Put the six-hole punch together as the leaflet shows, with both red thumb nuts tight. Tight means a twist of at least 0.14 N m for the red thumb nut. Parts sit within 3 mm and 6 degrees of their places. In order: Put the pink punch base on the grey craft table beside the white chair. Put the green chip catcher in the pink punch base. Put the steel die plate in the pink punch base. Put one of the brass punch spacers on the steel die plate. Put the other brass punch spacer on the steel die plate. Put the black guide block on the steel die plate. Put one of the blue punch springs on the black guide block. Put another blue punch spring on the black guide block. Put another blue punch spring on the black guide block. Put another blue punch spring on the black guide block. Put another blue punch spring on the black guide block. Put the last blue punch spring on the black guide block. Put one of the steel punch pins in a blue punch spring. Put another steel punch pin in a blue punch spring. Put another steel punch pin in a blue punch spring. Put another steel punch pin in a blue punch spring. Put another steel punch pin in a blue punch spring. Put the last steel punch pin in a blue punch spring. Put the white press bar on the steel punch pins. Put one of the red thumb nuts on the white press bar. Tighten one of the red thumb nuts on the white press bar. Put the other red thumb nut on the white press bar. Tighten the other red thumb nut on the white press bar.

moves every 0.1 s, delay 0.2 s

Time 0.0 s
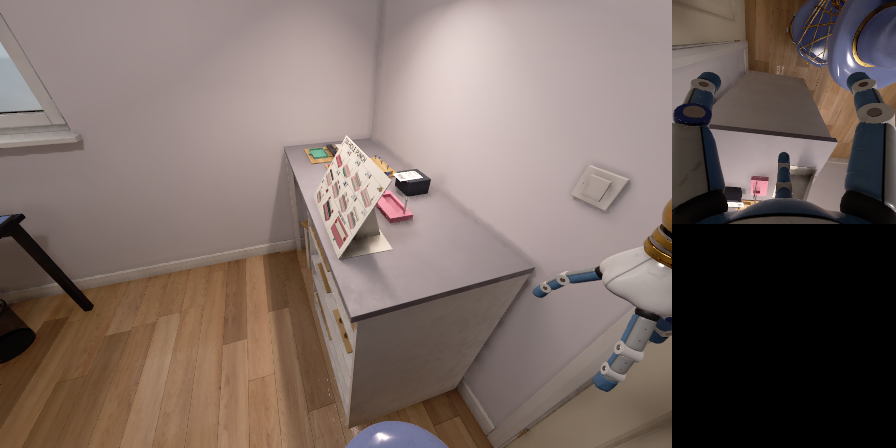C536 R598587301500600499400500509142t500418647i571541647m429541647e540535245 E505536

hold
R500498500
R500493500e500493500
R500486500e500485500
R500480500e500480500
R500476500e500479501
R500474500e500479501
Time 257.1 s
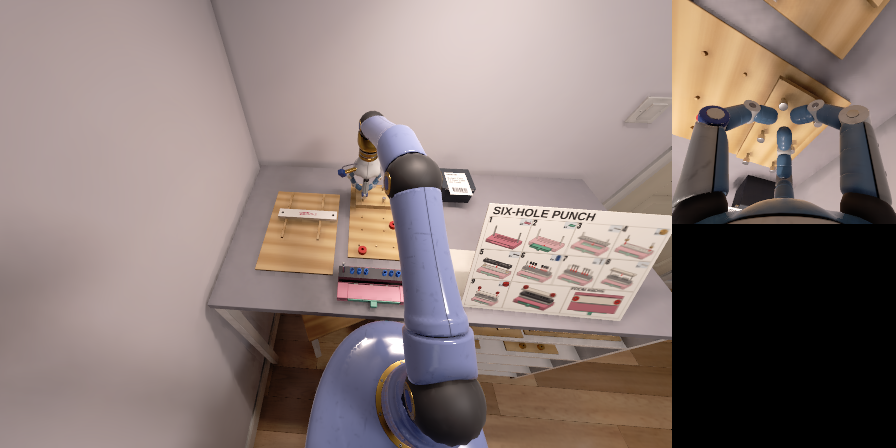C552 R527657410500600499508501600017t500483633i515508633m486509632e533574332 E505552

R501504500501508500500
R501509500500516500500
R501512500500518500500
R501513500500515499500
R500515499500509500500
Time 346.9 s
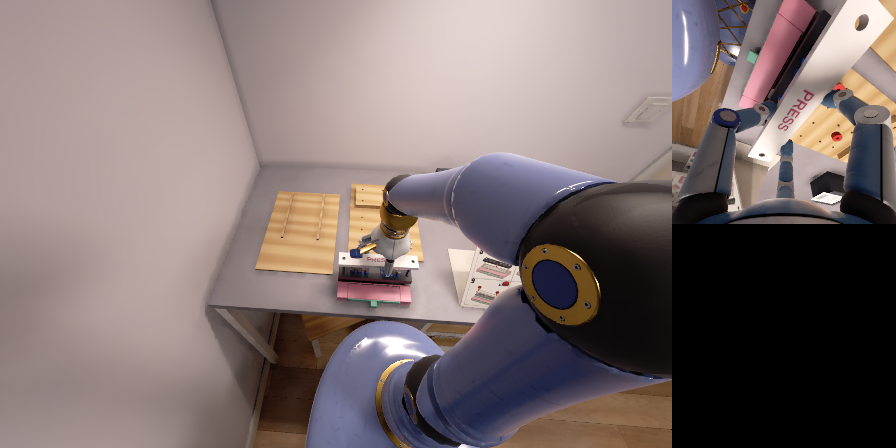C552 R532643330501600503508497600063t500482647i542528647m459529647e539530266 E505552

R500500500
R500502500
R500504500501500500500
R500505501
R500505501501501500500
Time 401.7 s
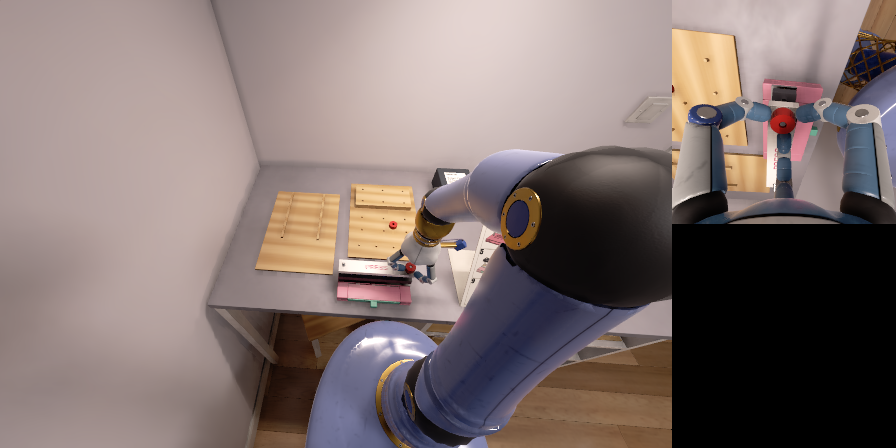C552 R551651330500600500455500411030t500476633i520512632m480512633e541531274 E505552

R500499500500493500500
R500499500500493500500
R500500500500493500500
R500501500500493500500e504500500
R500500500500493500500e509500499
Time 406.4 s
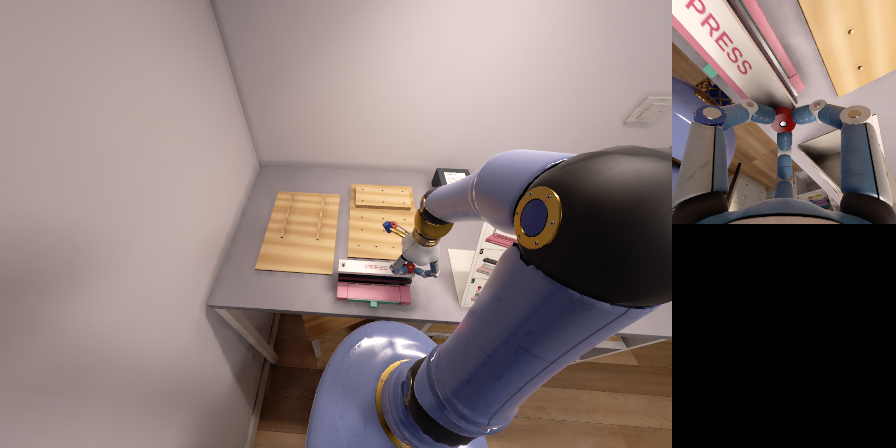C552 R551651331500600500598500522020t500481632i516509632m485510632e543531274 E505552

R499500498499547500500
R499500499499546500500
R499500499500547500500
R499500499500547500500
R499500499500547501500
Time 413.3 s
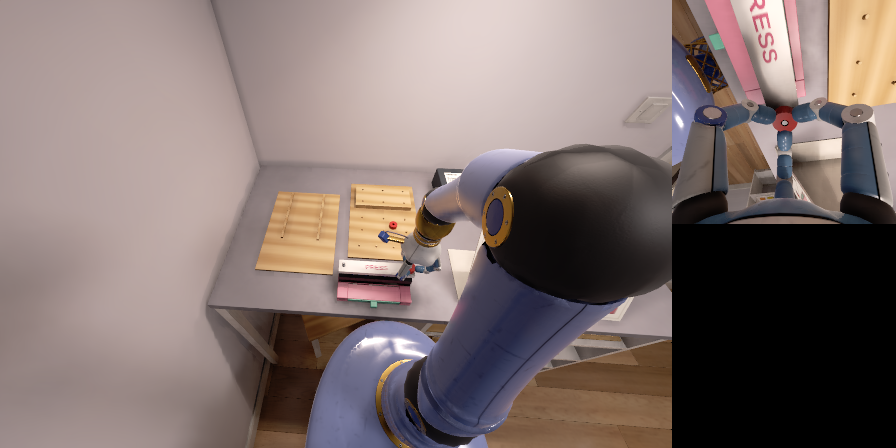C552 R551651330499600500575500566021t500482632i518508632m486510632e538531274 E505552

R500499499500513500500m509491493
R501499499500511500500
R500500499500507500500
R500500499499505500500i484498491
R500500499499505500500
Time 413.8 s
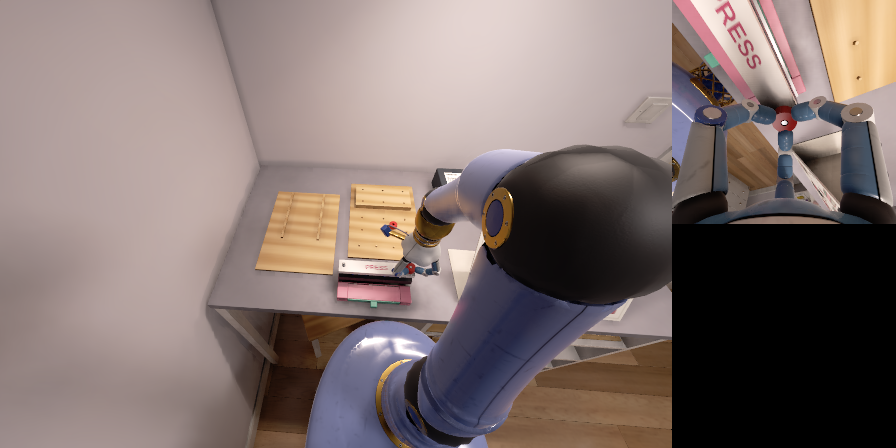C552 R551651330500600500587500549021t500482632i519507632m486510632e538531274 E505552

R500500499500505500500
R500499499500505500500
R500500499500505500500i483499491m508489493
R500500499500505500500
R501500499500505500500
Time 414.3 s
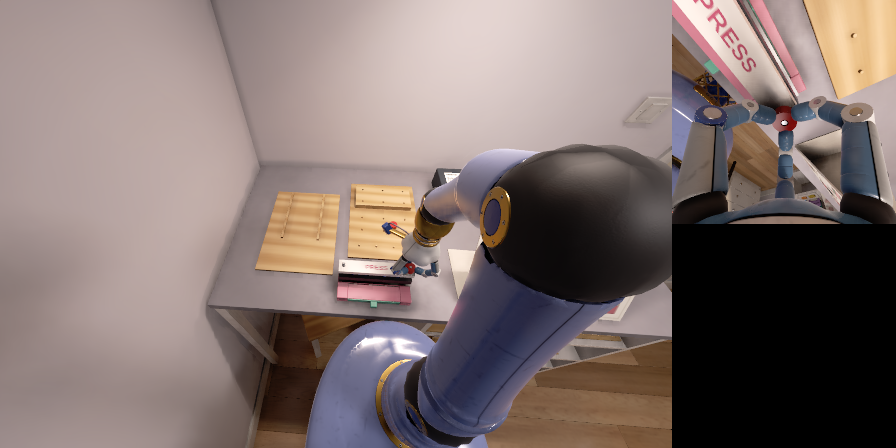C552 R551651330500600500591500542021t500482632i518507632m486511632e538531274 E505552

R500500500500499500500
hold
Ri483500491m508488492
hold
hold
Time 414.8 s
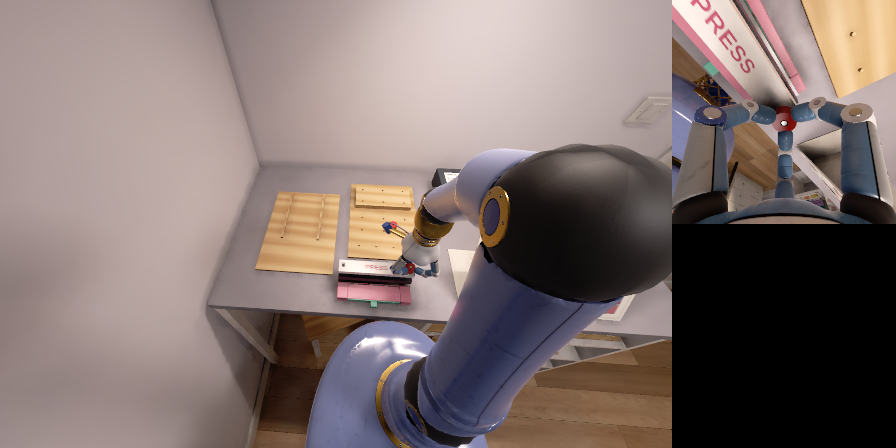C552 R551651330500600500591500541021t500481632i518507632m485511632e537531275 E505552

Rt500505497i490497494m506493495
Rt500501499i497500499m502498499
Rt500499500i501500500m499500500
Rt500498500i501501500m499501500
Rt500498500i501502500m498501500
Rt500497500i502502500m498501500
Ri502502500m497501500
Rt500499500m498501500
Ri500501500m498500500
Rt500499500i499502500m498500500
R500497500
R500488502t500499501
R500485508500504500500
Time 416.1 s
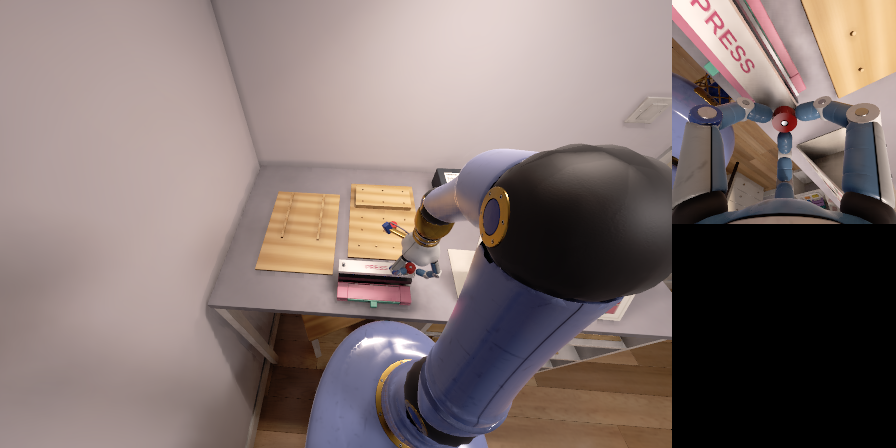C552 R551651330500600500591500541030t500477632i521511633m481512632e538531274 E505552

R500492522500517500500
R500504536500529500500
R500512547500537500500
R500516552500541500500
R500519555501543500500
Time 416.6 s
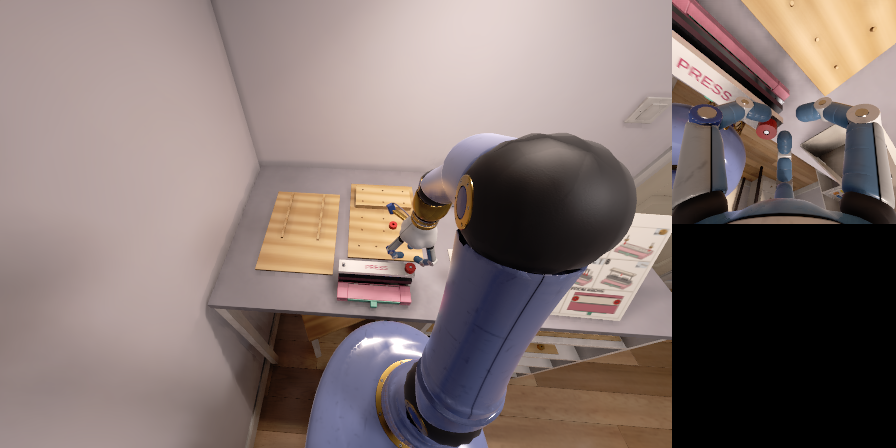C552 R551649344500600499600500505031t500476633i520511633m480512632e532534285 E505552

R500519555501542500500
R501517552501540501500
R501516547502537501500
R500514539502531500500
R500511532501526500500
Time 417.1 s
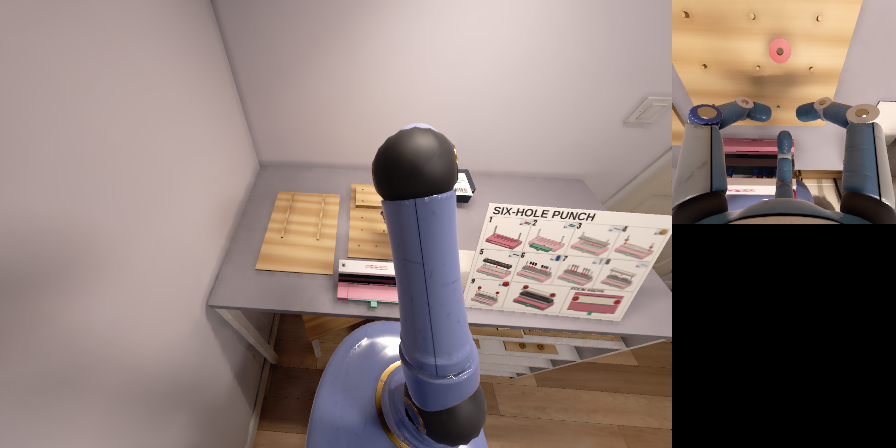C552 R551659372500600499576499435031t500476633i520511633m480512632e522551311 E505552

R500508524501519500500
R501505515502512500500
R500502507
hold
R500500500500500500500
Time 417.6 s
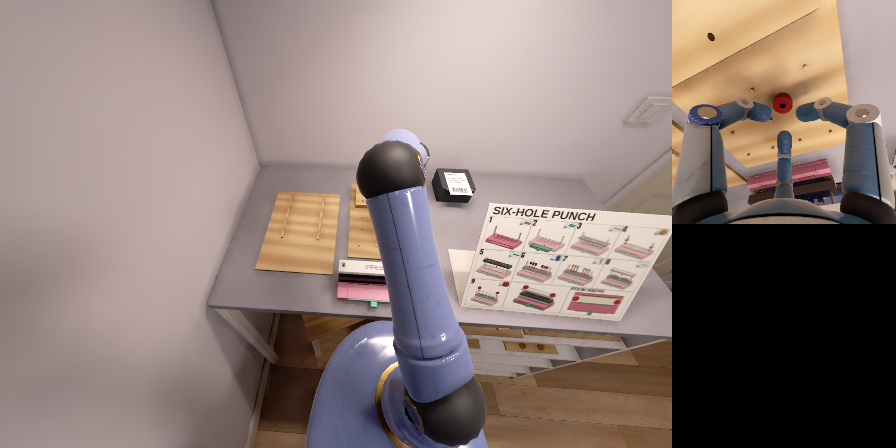C552 R551663383500600500553500415031t500476633i520511633m480512632e520560320 E505552

hold
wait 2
R500507499t500499500i501501500m499500500
R500514498m498500500
R500516499
R499515499
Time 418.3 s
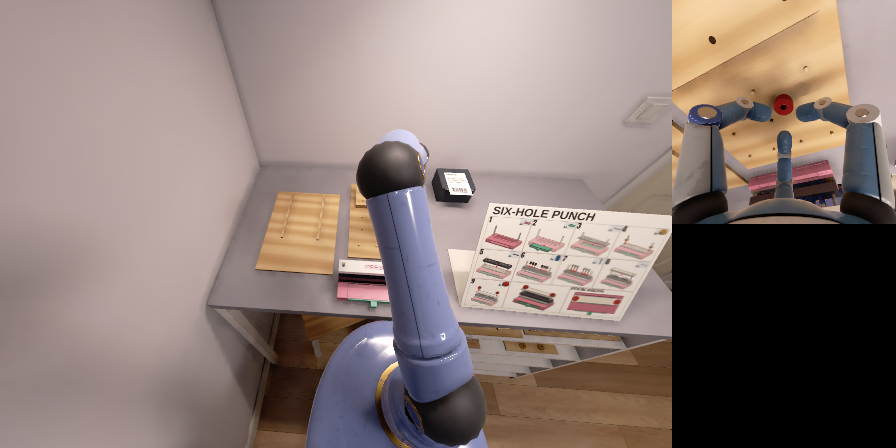C552 R551666383500600500553500415032t500476633i521512633m479512633e520561321 E505552

R500513499
R500510500
R500506500
hold
hold
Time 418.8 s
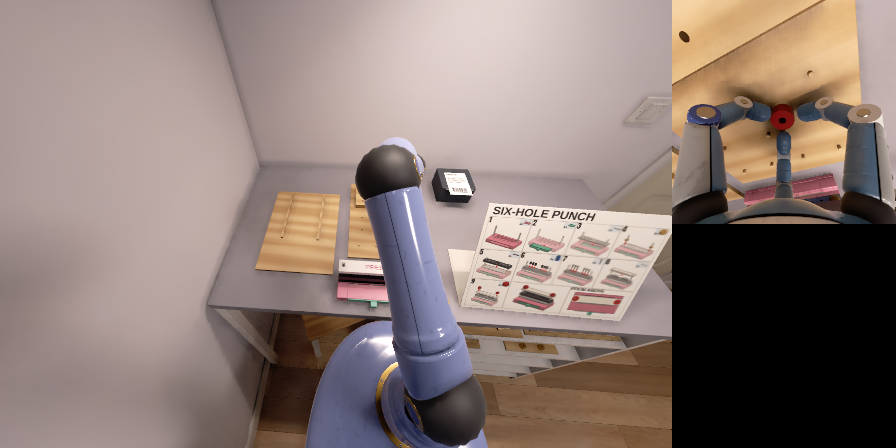C552 R551672383500600500553500415033t500475633i521512633m478512633e520564323 E505552

hold
Rt500506500i495498500m504498500
hold
Ri495497500m504498500
Rt500503500i496497500m504498500
Rt500498500i500499500m502499500
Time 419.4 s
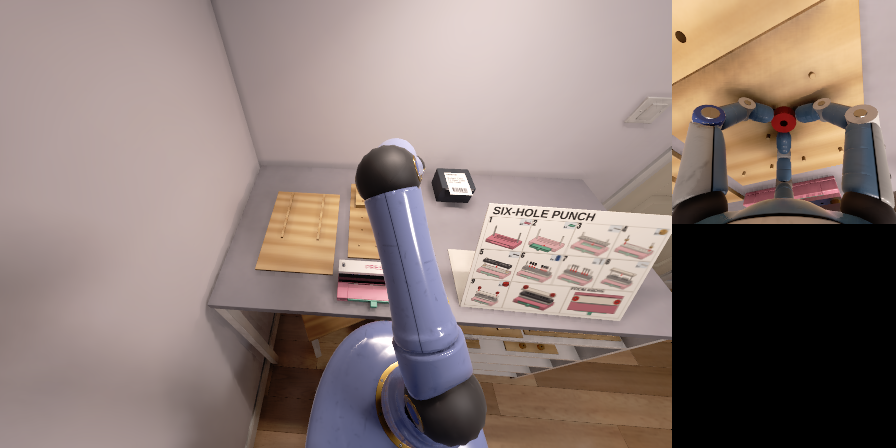C552 R551672383500600500553500415024t500481633i517510633m482511633e520564323 E505552

Rt500500498i497498497m503499498
Rt500503497i494497496m505497496
Rt500505497i492496495m507496495
hold
hold
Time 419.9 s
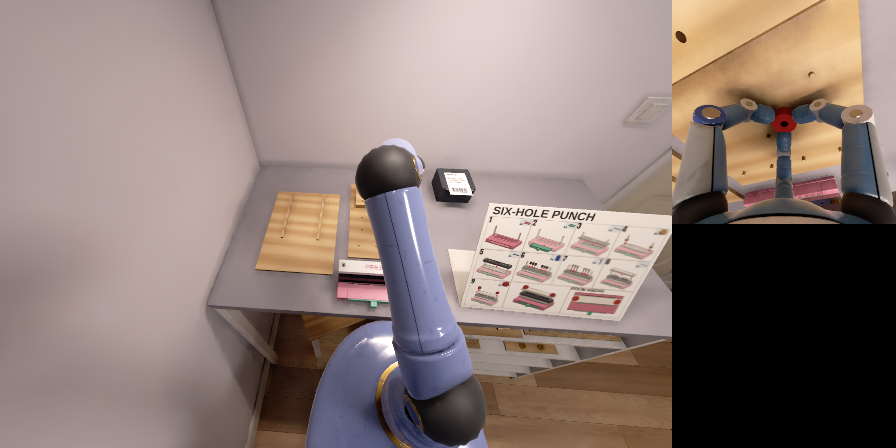C552 R551672383500600500553500415022t500481632i516509632m483509632e520564323 E505552

R500496499500498499500m506497497
R499489499500495499500
R496486496500487500500
R493489492500474500500
R491493489500463500500
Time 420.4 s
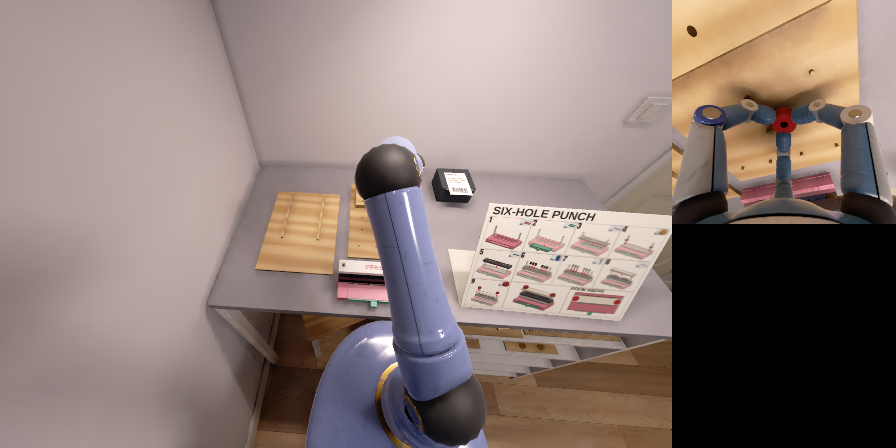C552 R550668382500600500561500421021t500481632i516509632m483509632e520561321 E505552

R489493487499458500500
R489493487499457500500
R489493487500458500500
R489493487500457500500e505487488
R488493487499457500500
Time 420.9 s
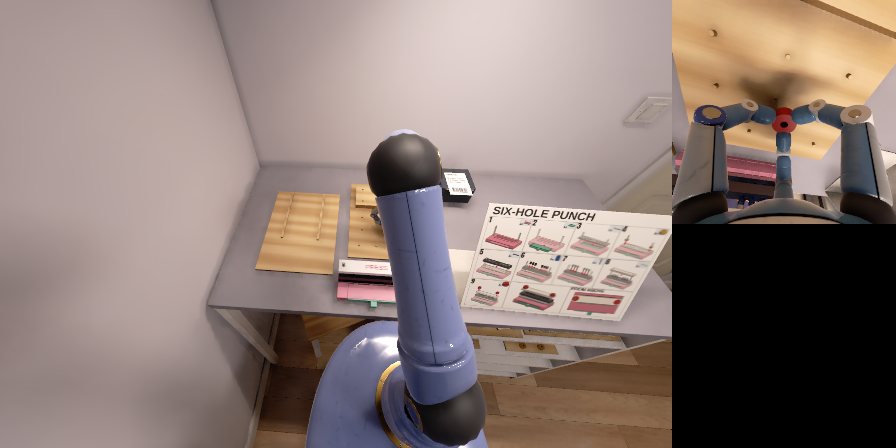C552 R545665376500600500599500484021t500481632i516509632m483509632e524553314 E505552

R488493488499458500500
R489493488500457500500
R489493487500457500500
R489493487499457500500
R488493487499457500500
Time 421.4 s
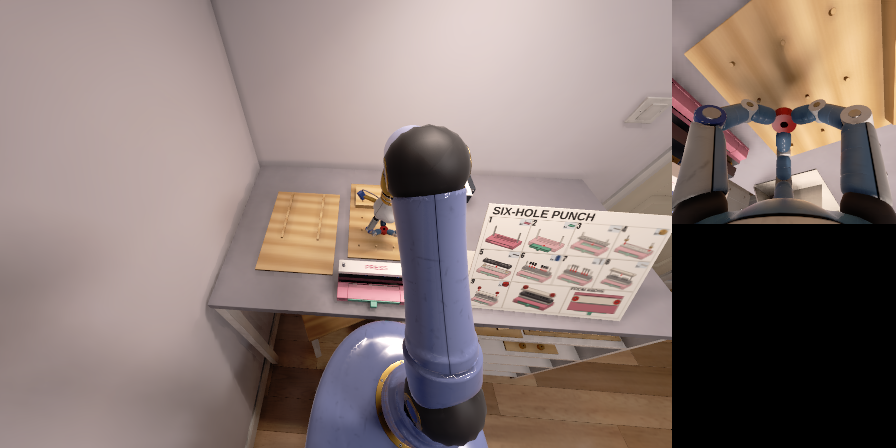C552 R538661369500600501580499560021t500481632i516509632m483509632e527546307 E505552

R489493487499457500500
R489493487500457500500
R489493487500457500500
R488493487499457500500
R488493488499458500500
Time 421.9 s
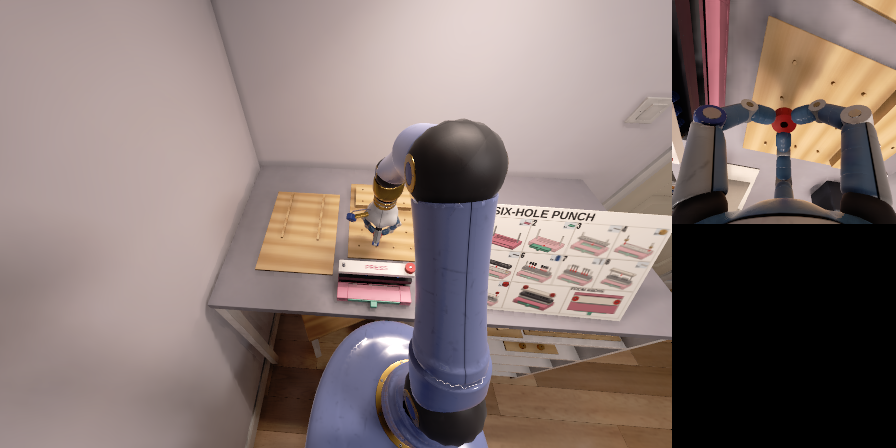C552 R532657362500600501511499599021t500481632i516509632m483509632e532541300 E505552

R488494487500457500500
R489493487500457500500
R489493487499457500500
R489493488499456500500
R488493487500456500500
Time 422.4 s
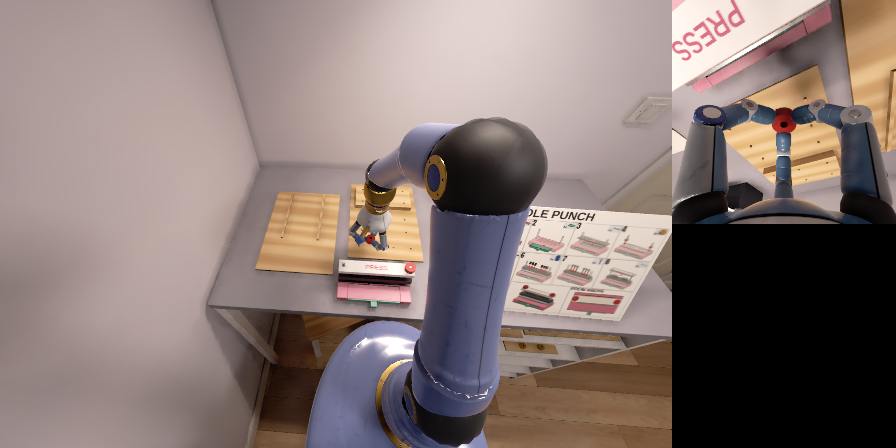C552 R525654355500600500430500571021t500481632i516509632m483509632e535538294 E505552

R488493487500457500500m507498497
R489493487499457500500
R489493487499457500500
R488493487500457500500
R488493487500457500500
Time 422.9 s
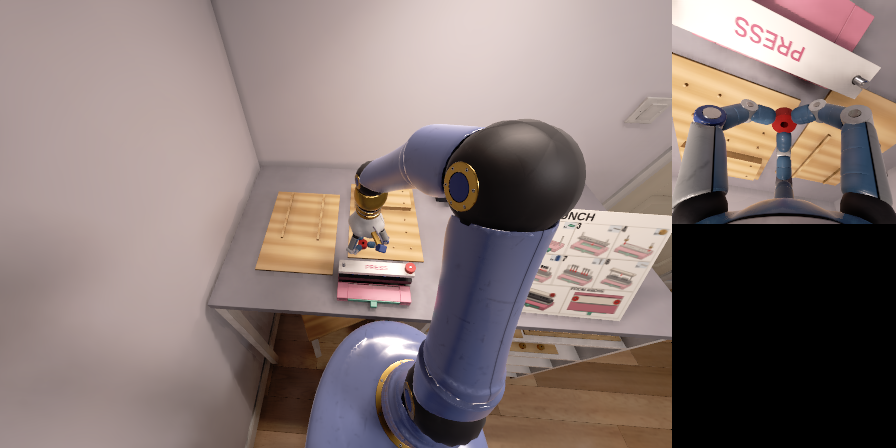C552 R520650348500600500400500506021t500481631i516509632m483510632e537535289 E505552

R489493487499458500500
R489493487499457500500
R489493487500457501500
R488493487500457501500
R489494487500458500500
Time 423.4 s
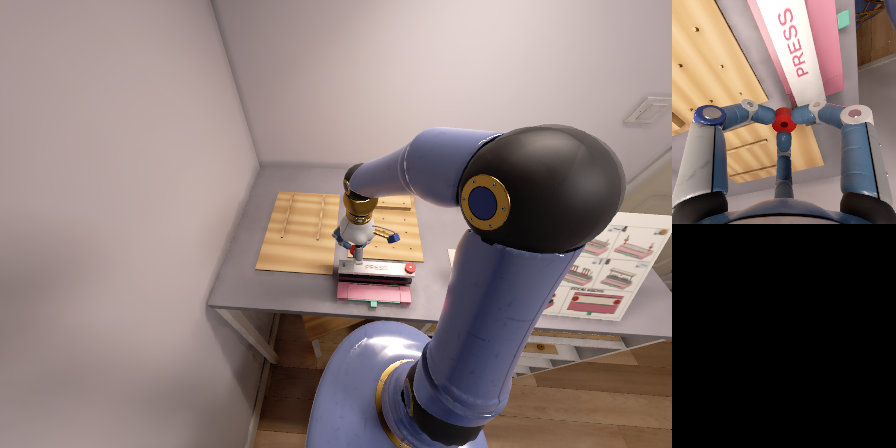C552 R513647341500600500427500432021t500481631i516509632m483510632e538533283 E505552

R489494488500460500500
R490494490500465500500
R492495491499470500500
R494496493499477500500
R496497495500484500500
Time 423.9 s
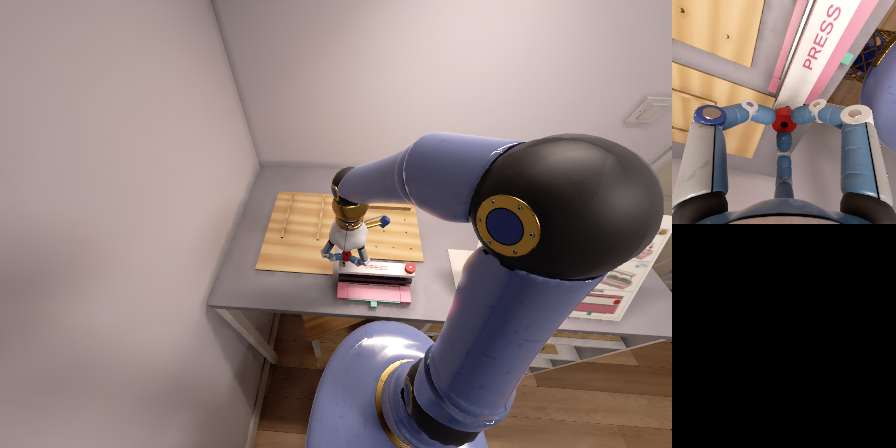C552 R508644335501600500488500401021t500481631i516509632m483510632e537532278 E505552

R498498497500490501500
hold
R500500500500499500500
hold
hold
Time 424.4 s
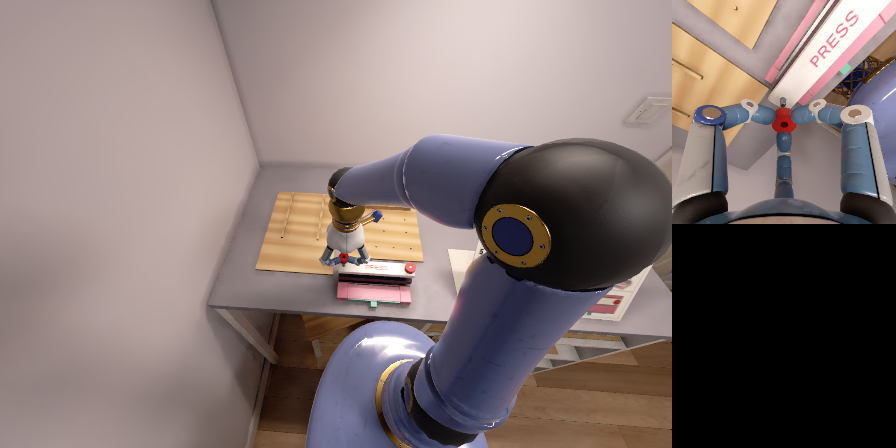C552 R507643334500600500505500400021t500481631i516509632m483510632e537532277 E505552

R500501501
R501503501
R501504501
R500505500
R500505500
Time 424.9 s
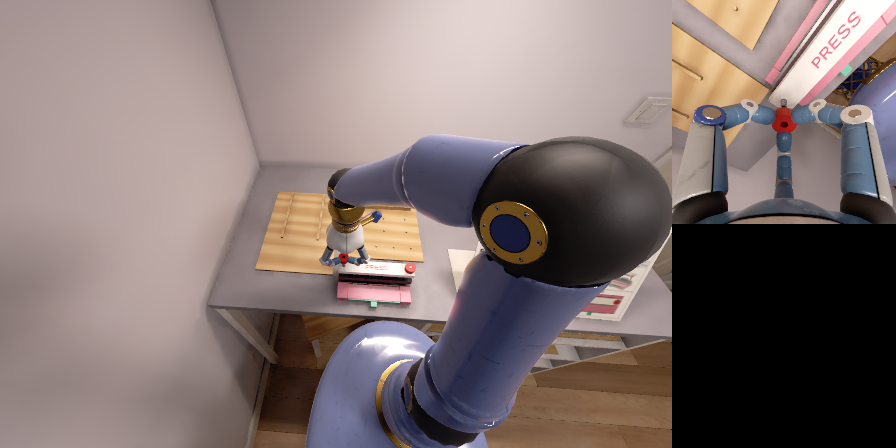C552 R507644334500600500505500400021t500481631i516509632m483510632e537532278 E505552

R500505501
R500504501
R500504501
R501505501
R501505500
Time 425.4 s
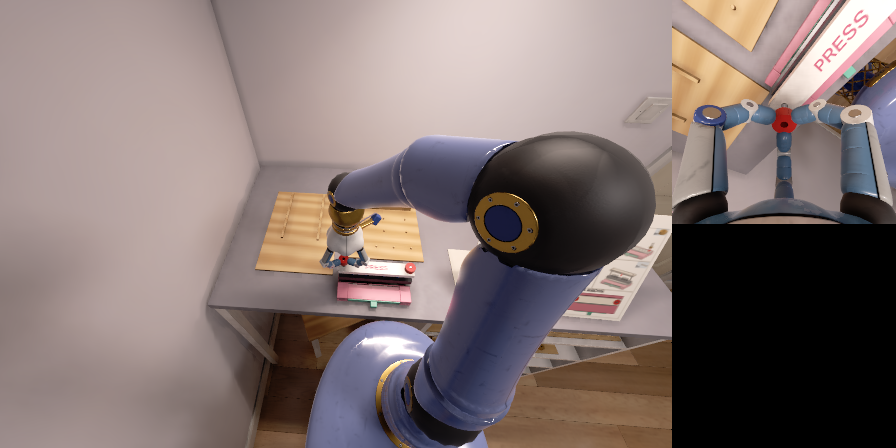C552 R507647335500600500505500400021t500481631i516509632m483510632e537532280 E505552

R500505500
R499504500
R499504499
R500504500
R500504500
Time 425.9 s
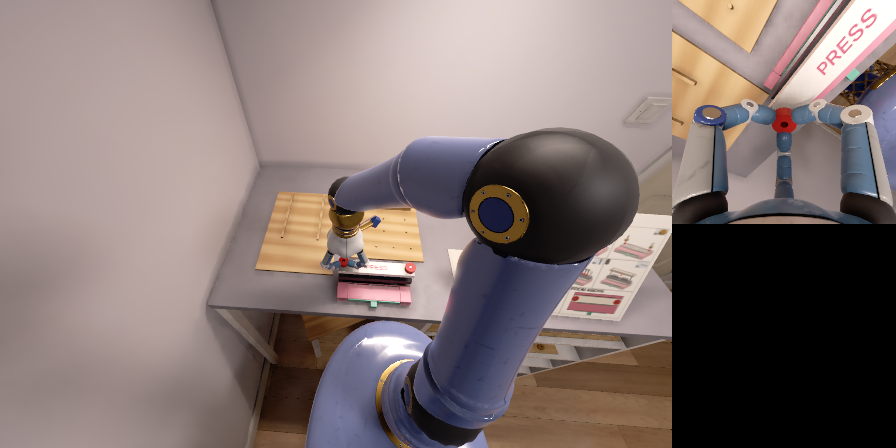C552 R507649335500600500505500400021t500481631i516509632m483510632e537533282 E505552

R500504500
R500504500e496501501
R500500500e500500500
R500498500t500503499i493498496m506497497
R500499500
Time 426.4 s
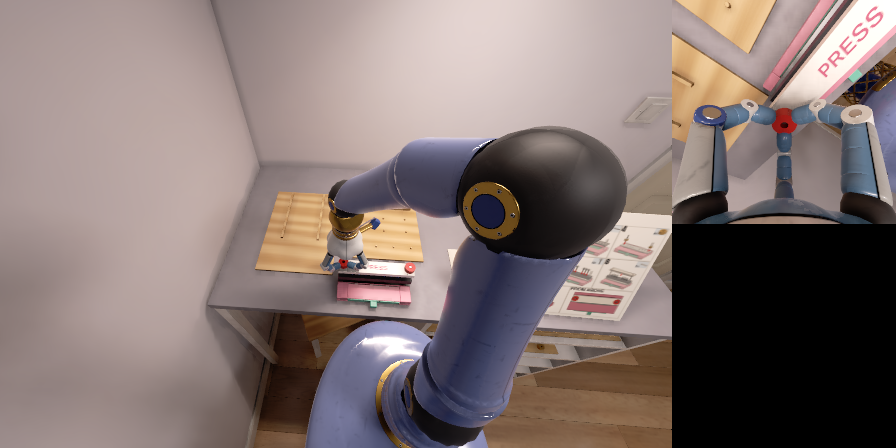C552 R507650335500600500505500400021t500481631i516509632m484510632e537533283 E505552

hold
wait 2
R500499500500523500500
R500499500500546500500
R500499500500556500500
R500499500500556500500
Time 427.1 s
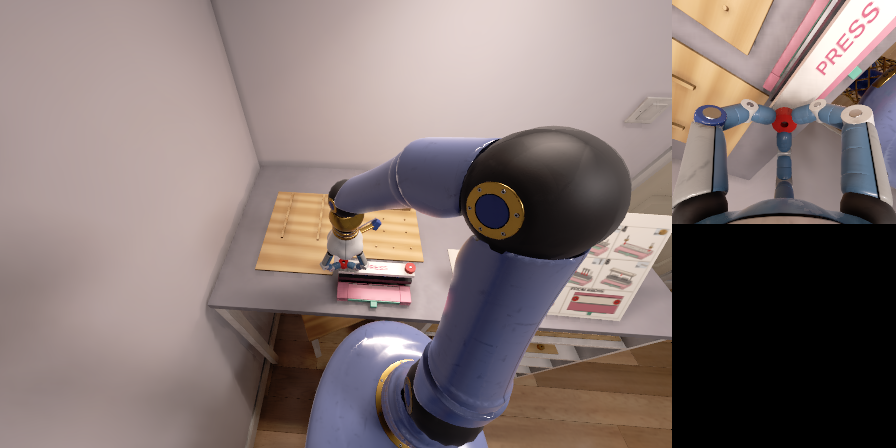C552 R507650335500600500482500402021t500481632i516509632m484510632e536533282 E505552

R500499500500557500500
R499499501500557500500
R499499501500557500500
R500499501500556501500
R500499501500557501500
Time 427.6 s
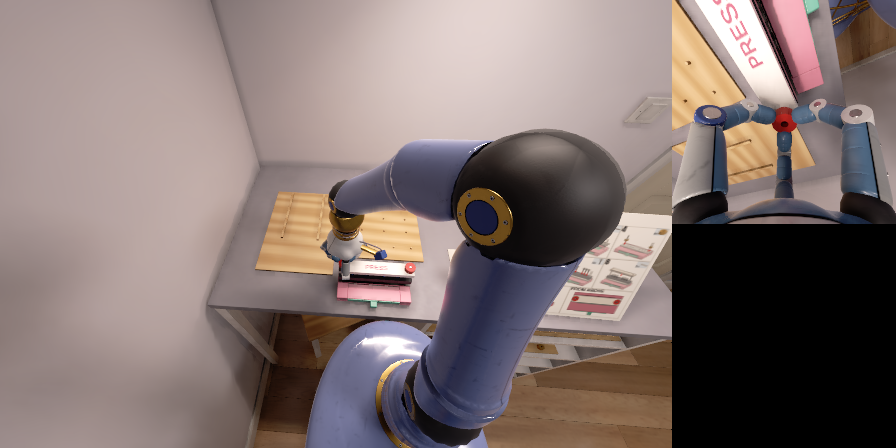C552 R507650335500600501403501476021t500481632i517509632m484510632e534533281 E505552

R500499501499556500500
R499499501499556500500
R499499501500557500500
R500499501500557500500
R500499501500557501500
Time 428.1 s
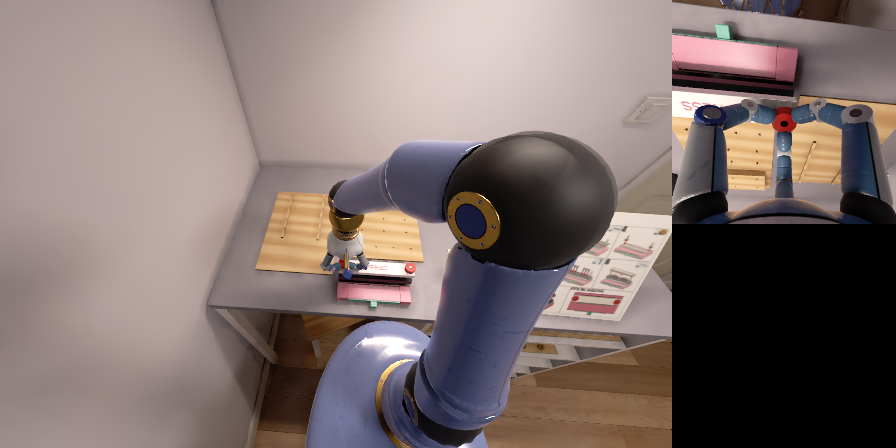C552 R507650334500600500424500565021t500481632i517508632m484510632e532533281 E505552

R500499501500557501500
R500499501500556500500
R500500501500557500500i492499496
R500499501500556500500
R501499501500556501500
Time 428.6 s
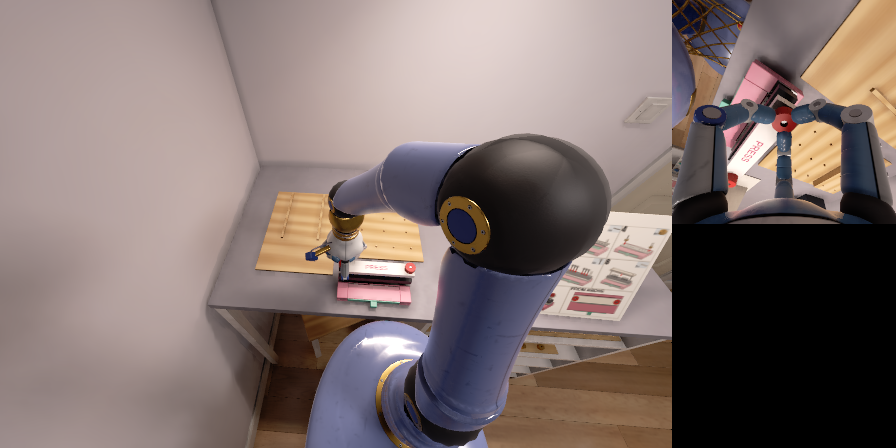C552 R507650334500600500520499598021t500481632i516508632m484509632e531533280 E505552

R501500501500556501500
R501499501500557500500
R501499501499557500500
R500500501500557500500
R500500501500557500500
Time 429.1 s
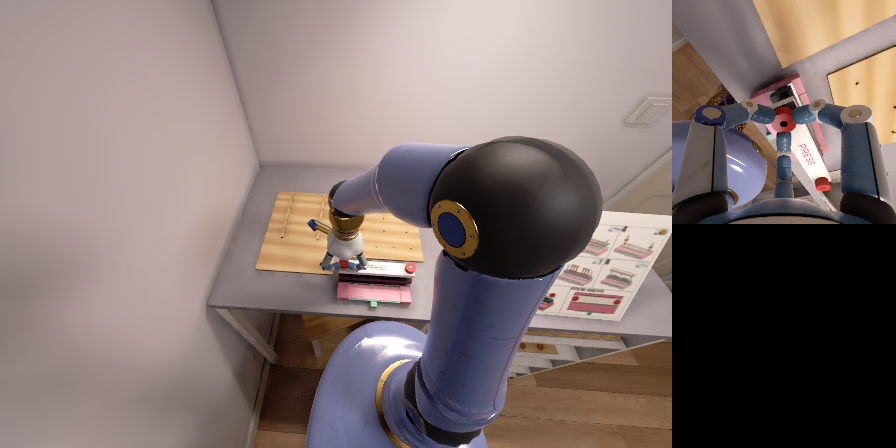C552 R507650335500600500595500532021t500481632i516509632m483509632e529533279 E505552

R501499500500556501500
R501499500500555501500t500504498i493499497
R500500500500547500500m507496496
R500500500500538500500
R500499500500534500500
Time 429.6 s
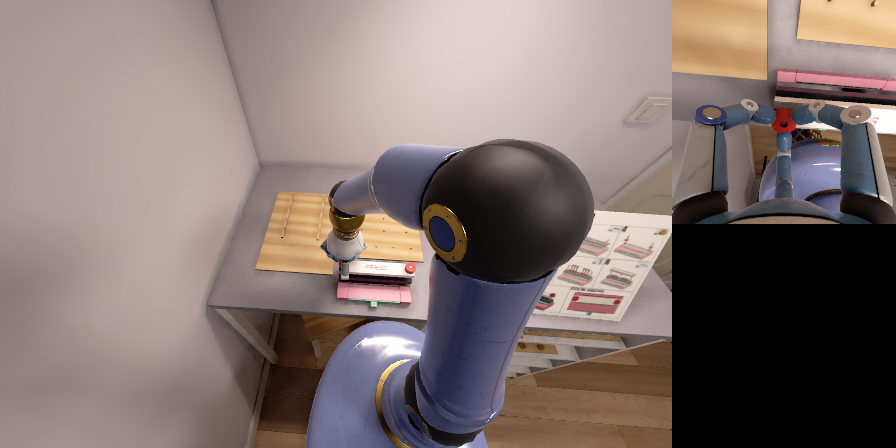C552 R507651335500600500576501435021t500481632i515509632m483510632e528533279 E505552

R500499500500524500500e493501497
R500499501500511500500
Rt500502498i494499497m506497497
Ri495499497m505497497
Ri495498497
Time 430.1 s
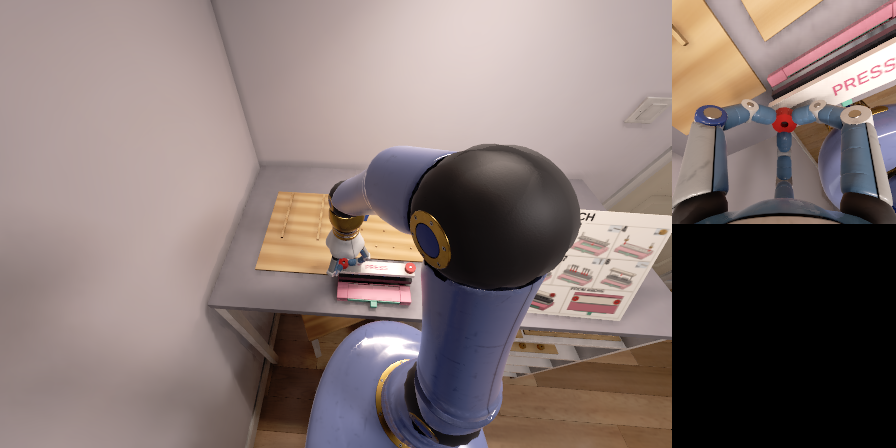C552 R507650335500600501543501410021t500482632i515510632m483510632e526533278 E505552

R500500500500500500500t500501500i497499499m503498499
Rt500500501i499500500m501500500
Rt500499500i501501500m499500500
Rt500498500i501501500m499501500
R500500500t500497500i502501500m498501500
Rt500497500i502502500m498501500
hold
Ri502501500
hold
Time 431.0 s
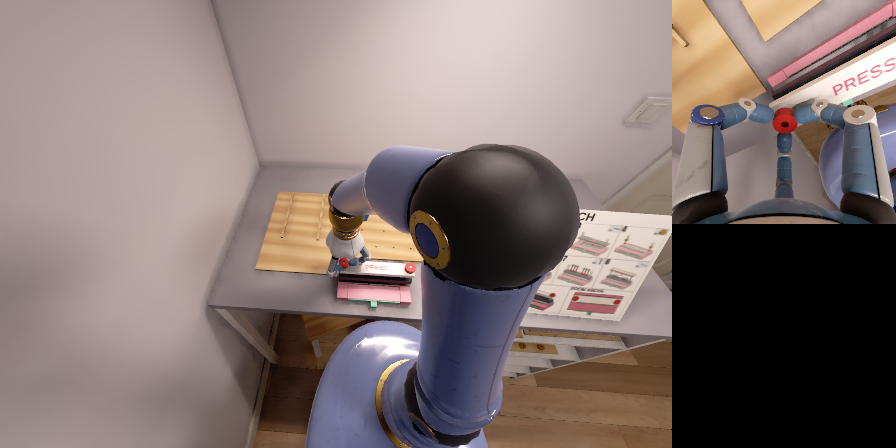C552 R507650335500600501543501410029t500478632i519512633m480512633e526533278 E505552

hold
R500500500500486500500t500499501
R500501500500463500500
R500500500500448499500
R500500500500444499500
R500500499500444500500
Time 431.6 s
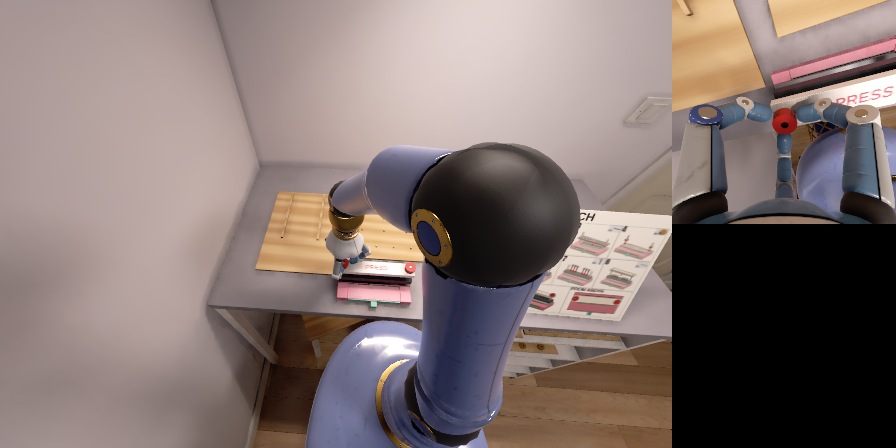C552 R507651335500600500578500438031t500476633i520512633m480512633e526533278 E505552

R501500500500443500500
R501500500500444500500
R500500500500444500500
R500499500500443500500
R500499500500444500500
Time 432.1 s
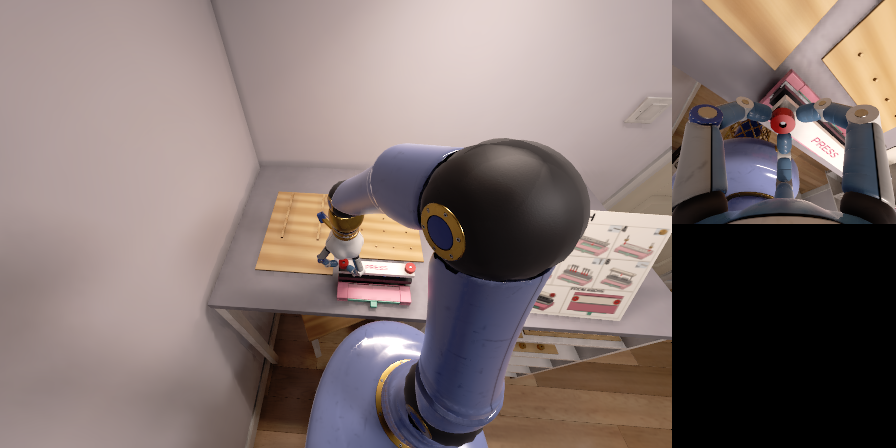C552 R507651335500600500593500538031t500476633i520512633m480512633e528533279 E505552

R500500500500445500500
R500500500500444500500
R500500500500443500500
R500500500500443500500
R500500500500445500500
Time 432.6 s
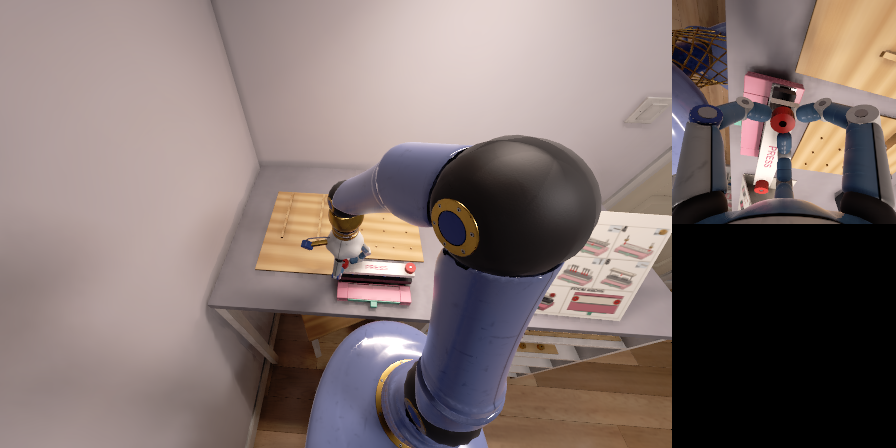C552 R507651335500600500513500599031t500476633i520512633m480512633e530533280 E505552

R501500500500444500500
R501500500500444500500
R500500500500444500500
R500499500500444500500
R500499500501444500500
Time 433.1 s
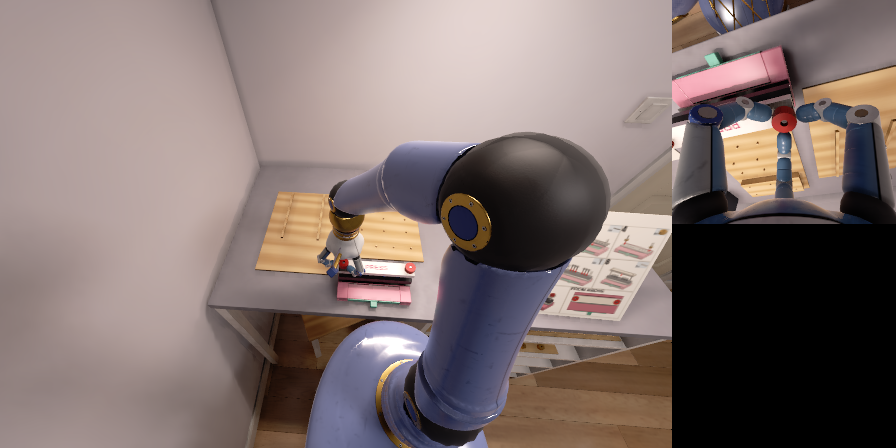C552 R507651335500600500421500561031t500476633i520512633m480512633e532533281 E505552

R500500500501444500500
R500500500500443500500
R500500500500444500500
R500500500501444500500
R500500499501444499500
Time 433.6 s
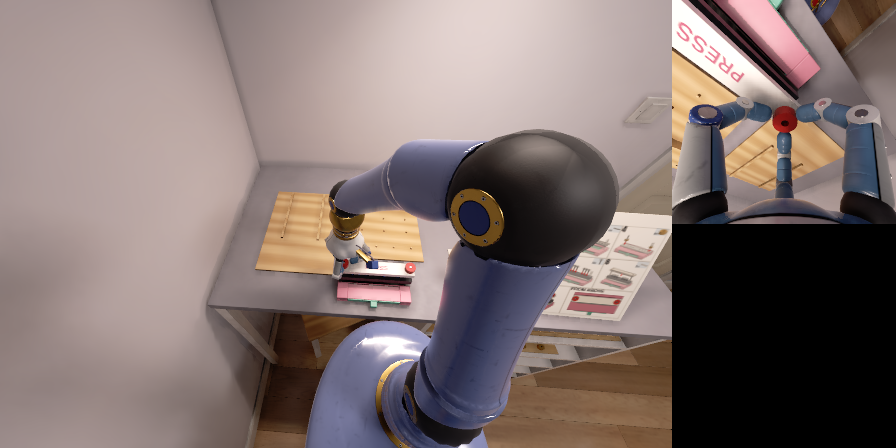C552 R507651335500600500408500461031t500476633i520512633m480512633e534533282 E505552

R500500500500444499500
R500500500500444500500e501500501
R500499500500445500500
R500499499501452500500
R500500500500465500500
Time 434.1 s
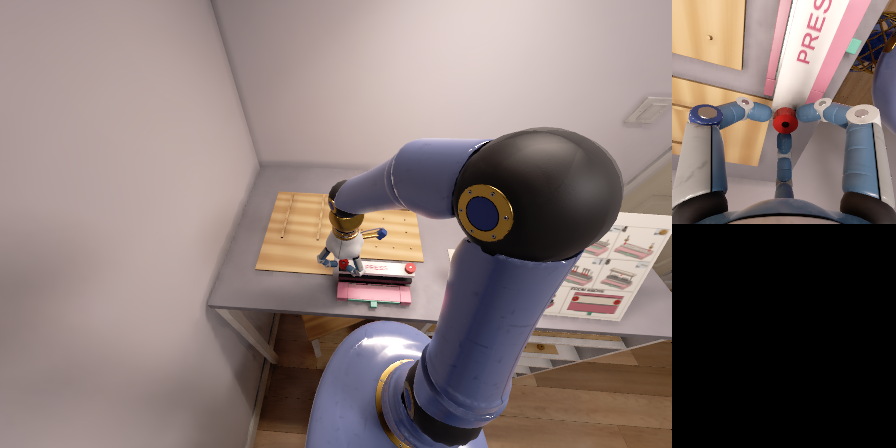C552 R507651335500600500488500401031t500476633i520512633m480512633e536533282 E505552

R500500500500473500500
R500500500500477500500
R501500500500478500500e507501503
R500500500500485500500
hold
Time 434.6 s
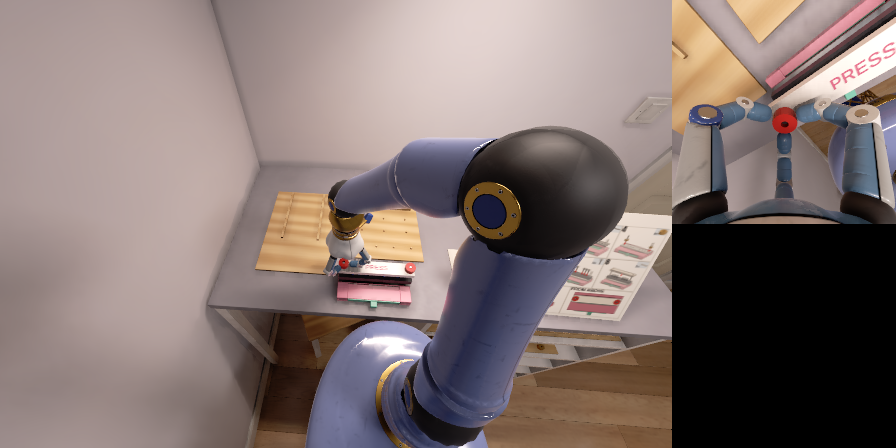C552 R507651335500600500540500408031t500476633i520512633m480512633e538533284 E505552

hold
hold
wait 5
Rt500505500i496497500m504497500
Rt500506500
Ri495497500m505497500
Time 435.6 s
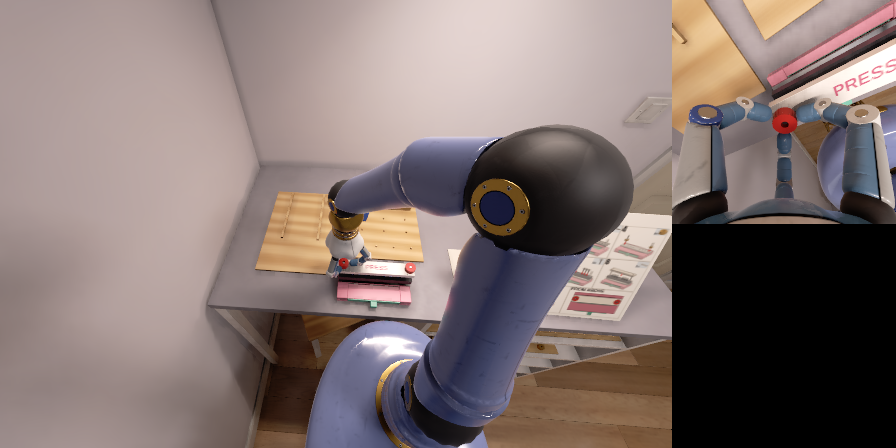C552 R507651335500600500544500410030t500477633i520512633m480512633e538533284 E505552

Rt500501500i499499500m502499500
Rt500501498i497498497m503498497
Rt500503497i494497496m506497496
Rt500505497i492496495m508496495
R500500500t500504497
R500500500500508500500m507496496
R501500500500530501500
